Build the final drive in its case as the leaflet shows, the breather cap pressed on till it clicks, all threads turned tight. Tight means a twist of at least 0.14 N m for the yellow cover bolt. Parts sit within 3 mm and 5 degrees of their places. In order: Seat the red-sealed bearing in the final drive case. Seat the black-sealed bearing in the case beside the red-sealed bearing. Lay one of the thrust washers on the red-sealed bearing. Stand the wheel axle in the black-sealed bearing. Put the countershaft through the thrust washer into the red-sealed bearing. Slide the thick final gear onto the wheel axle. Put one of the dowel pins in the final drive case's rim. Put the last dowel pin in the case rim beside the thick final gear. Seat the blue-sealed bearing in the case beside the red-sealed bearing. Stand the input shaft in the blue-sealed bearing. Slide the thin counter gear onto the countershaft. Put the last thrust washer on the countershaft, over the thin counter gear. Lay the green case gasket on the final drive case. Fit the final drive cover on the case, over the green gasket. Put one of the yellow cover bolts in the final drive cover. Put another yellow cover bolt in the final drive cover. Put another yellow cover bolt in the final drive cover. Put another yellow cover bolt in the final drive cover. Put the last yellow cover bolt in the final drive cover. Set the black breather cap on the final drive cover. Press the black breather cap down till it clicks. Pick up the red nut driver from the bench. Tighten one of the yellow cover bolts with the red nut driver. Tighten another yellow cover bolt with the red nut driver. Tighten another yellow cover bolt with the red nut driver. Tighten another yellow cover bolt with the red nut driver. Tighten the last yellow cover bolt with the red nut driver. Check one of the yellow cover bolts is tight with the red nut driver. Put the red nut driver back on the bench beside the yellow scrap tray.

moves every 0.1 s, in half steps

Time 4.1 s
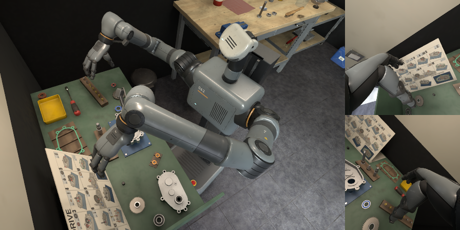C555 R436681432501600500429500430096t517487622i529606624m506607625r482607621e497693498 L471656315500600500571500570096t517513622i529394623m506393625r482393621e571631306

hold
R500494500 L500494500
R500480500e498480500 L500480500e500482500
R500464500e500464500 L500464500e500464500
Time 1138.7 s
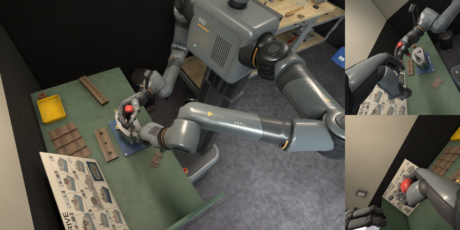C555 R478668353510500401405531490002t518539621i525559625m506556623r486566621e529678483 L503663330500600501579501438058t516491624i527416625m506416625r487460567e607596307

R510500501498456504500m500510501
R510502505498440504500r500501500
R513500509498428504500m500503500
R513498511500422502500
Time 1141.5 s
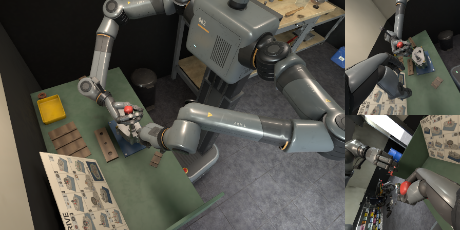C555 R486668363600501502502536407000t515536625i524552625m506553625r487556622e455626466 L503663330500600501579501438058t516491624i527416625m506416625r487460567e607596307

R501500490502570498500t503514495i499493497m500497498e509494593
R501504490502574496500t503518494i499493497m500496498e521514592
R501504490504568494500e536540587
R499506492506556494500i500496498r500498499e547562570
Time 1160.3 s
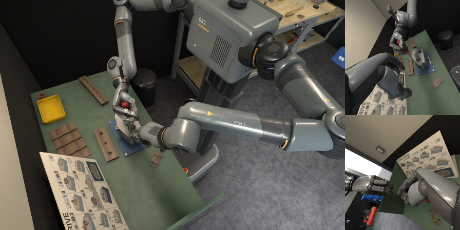C555 R484662357579512439439533428000t511548618i523546623m506557627r487553620e461629491 L503663331500600501578501438058t516491624i527416625m506416625r487460567e607596307

Rt502502499
hold
R500500500t502497501i500503501m500495498
Rt502496501m500494497r500501500
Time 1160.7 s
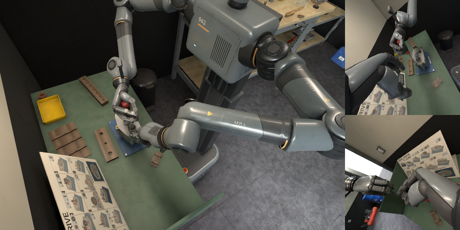C555 R484662357579511440440533427000t510548617i523546623m506557627r487553620e461630491 L503663331500600501579501438058t516491624i527416625m506416625r487460567e607596307

Rt502501500i500501500m500492496r500500501
Rt502504499i500499500r500500501
Rr500499500
Rt502503499r500498499
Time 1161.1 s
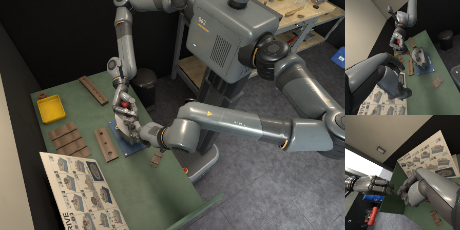C555 R484662357579511440440533427000t510548617i523545623m506557627r487553621e461630491 L503663331500600501579501438058t516491624i527416625m506416625r487460567e607596307

hold
hold
Rt502501500i500502501m500493496
Rt502500500
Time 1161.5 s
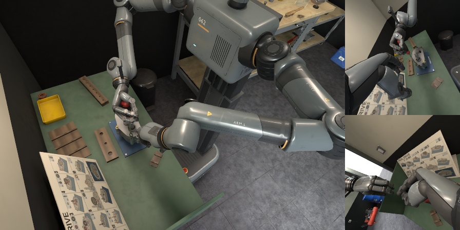C555 R484662357579511439440533427000t510548617i523546623m506556626r487552620e461630491 L503663331500600501578501438058t516491624i527416625m506416625r487460567e607596307

hold
Rt502499500i500501500m500495497
Rt499494502i500506502m500498499r500501501
R500502500498500498500t499491502i501509503m500502500r500504501
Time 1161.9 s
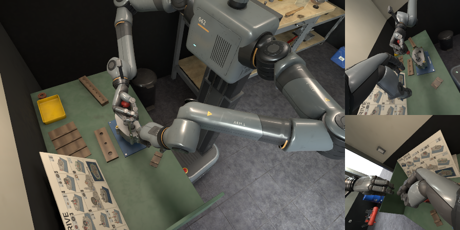C555 R484662357579510439440533427000t511544618i524548624m506553625r487553621e461630491 L503663331500600501578501438058t516491624i527416625m506416625r487460567e607596307

R502504500498500496500t497481503i502519504m500510501r499513502
R503506508492496493500t500473502i502524503m500521501r498518500
R506508521483490489500t502475502i502524501m500522500r498519500
R506510529481486491500t504484501i502518499m500515499
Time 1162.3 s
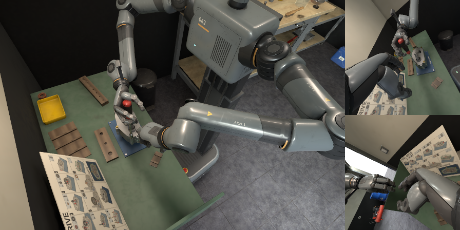C555 R485663360582501443445530422040t512517621i526573629m506574625r485572621e463634492 L503663331500600501578501438058t516491624i527416625m506416625r487460567e607596307

R502508530484482499500t503494501r499509500
R500504522490486503500i500504498
Rt502501501
Ri500500499
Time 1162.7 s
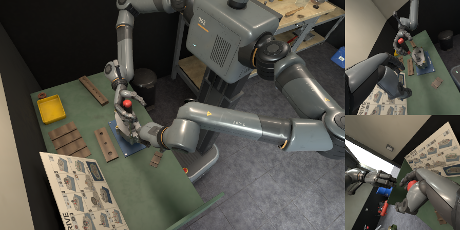C555 R485664364586498449451525416047t515514622i526579626m506578625r485578621e464634493 L503663331500600501578501438058t516491624i527416625m506416625r487460567e607596307

hold
Rt501501501
hold
R500502502498498500500
R500512504496494502500t501501501i500499499
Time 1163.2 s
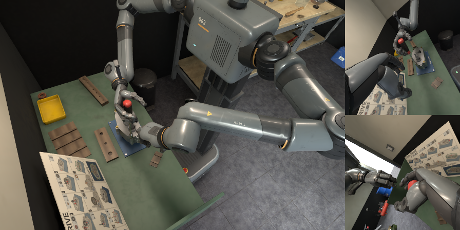C555 R485664364586498450452524416046t516515623i526578625m506578625r485578621e464634493 L503663331500600501578501438058t516491624i527416625m506416625r487460567e607596307

R502522506494488504500t501503500i500495499m500496500r500496500
R502524506496486504500t501505500m500495500r500495500
R502524502498486500500t501503500i500498500m500499500r501493500
R500514498500484500500t501507499i500496499m500499499r501494500
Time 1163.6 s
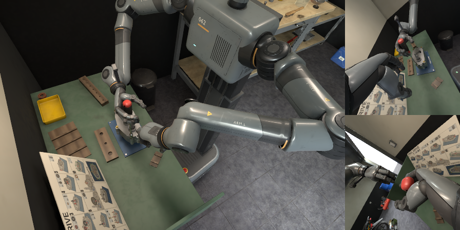C555 R486669365591498458460521411038t517519623i526574624m506574625r485573621e463635489 L503663331500600501578501438058t516491624i527416625m506416625r487460567e607596307

R502506496500482500500t500503500i500496500m500495500
R505500490502482500500t500503500m500495500r500496500
R507500486504482500500t499502501i500497501
R507500484504482500500t500503500i500497500m500496500
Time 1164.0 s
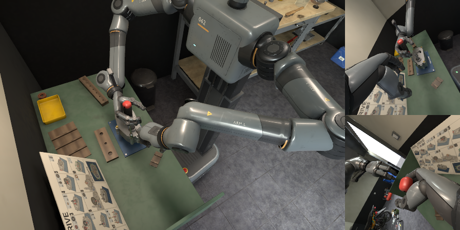C555 R487669364596498471472522407031t517523623i526570625m506570624r486568621e459632481 L503663331500600501579501438058t516491624i527416625m506416625r487460567e607596307

R507500486504482500500t500504500i500497500
R507500490502486500500m500498500
R503498492502490500500
R502500496t500503500i500498500m500499500
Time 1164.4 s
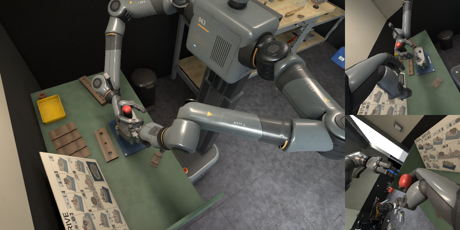C555 R488669361598498482482524405024t517526623i525567625m506567624r486567621e457631474 L503663331500600501579501438058t516491624i527416625m506416625r487460567e607596307

Rt500507498i500496499m500497499
Rt499500500i500501500m500499500
Rt500498500i500501500m500501500
Rt500496501i500502501
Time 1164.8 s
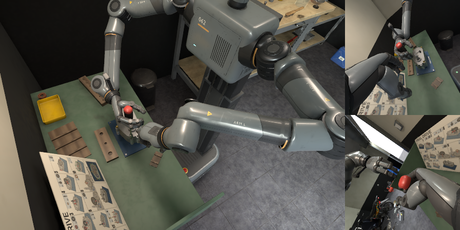C555 R488669361598499482483524405021t517529623i525566624m506566624r486567621e457631474 L503663331500600501578501438058t516491624i527416625m506416625r487460567e607596307

hold
hold
hold
hold
hold
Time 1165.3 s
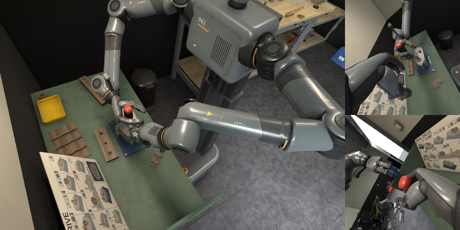C555 R488669361598499482483524405024t517527623i525567625m506567624r486567621e457631474 L503663331500600501578501438058t516491624i527416625m506416625r487460567e607596307

hold
R500500504500488500500
R499502508502476498500
R497502508504470498500
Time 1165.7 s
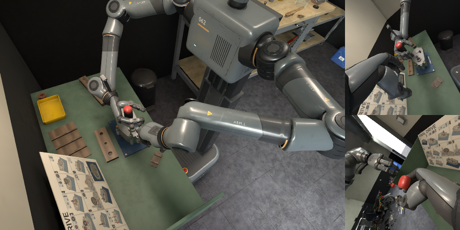C555 R488670363600498493494525403024t517527623i525567625m506567624r486567621e456630470 L503663331500600501578501438058t516491624i527416625m506416625r487460567e607596307

R495502508506468500500
R496500506504472502500
R496500506504476502500
R496500506504480500500
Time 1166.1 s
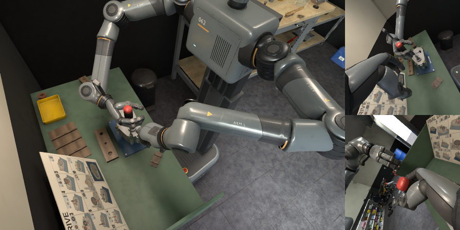C555 R487670365599499513513529405024t517527623i525567625m506567624r486567621e455628461 L503663331500600501579501438058t516491624i527416625m506416625r487460567e607596307

R498498504504484500500
hold
hold
hold
R500500500504502500500t500505500i499494500m500495500r501494500
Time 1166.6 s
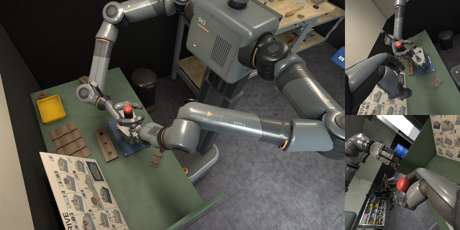C555 R487670365598498518518530406024t517527623i525567625m506567624r486567621e455627457 L503663331500600501579501438058t516491624i527416625m506416625r487460567e607596307

R498500500508502503500
R498500500510502503500i499493499r501494500
R500500500508500501500t500504500i499493499m500495500r501494500
R502500500506498500500t500504500i499494500m500495500r501494500
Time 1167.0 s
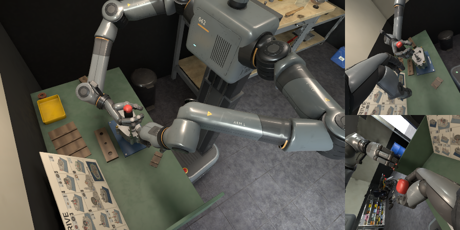C555 R487670365598498517517536408013t517532623i525559624m506562624r486561621e455626457 L503663331500600501578501438058t516491624i527416625m506416625r487460567e607596307

R500500500506498500500m500495500r501494499
Rt500504500i500495500m500495500r501493499
R500502504t501505500i500495500m500495500
R500502504502500500500t501506500m500495500
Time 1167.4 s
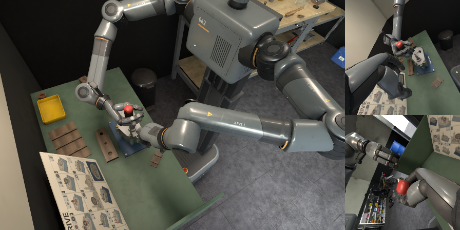C555 R487669365598498519518537409005t515533624i524553625m506556625r487556622e455625456 L503663330500600501579501438058t516491624i527416625m506416625r487460567e607596307

Rt501507500m500496500
Rt502508499m500497500
Rt502510499
Rt503511497i499493497m500498499
